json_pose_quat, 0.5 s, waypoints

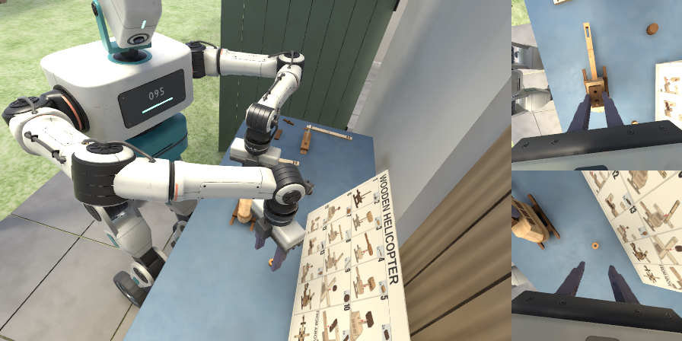R 571 -65 108, 0 0 -100, 94 -35 0, 57. L 409 88 102, 0 0 -100, 94 33 0, 27. Base. Camera 691 -408 733, -35 63 -69, 82 57 11
{"right": {"position": [0.571, -0.065, 0.108], "rotation": [0.002, 0.822, 0.570, 0.001], "gripper": 0.057}, "left": {"position": [0.409, 0.088, 0.102], "rotation": [0.000, 0.578, 0.816, -0.002], "gripper": 0.027}, "base": [0.000, 0.000, 0.000]}

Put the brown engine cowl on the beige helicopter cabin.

{"right": {"rotation": [0.001, 0.820, 0.573, 0.001]}, "left": {"position": [0.409, 0.088, 0.096], "rotation": [0.001, 0.578, 0.816, -0.002], "gripper": 0.000}}
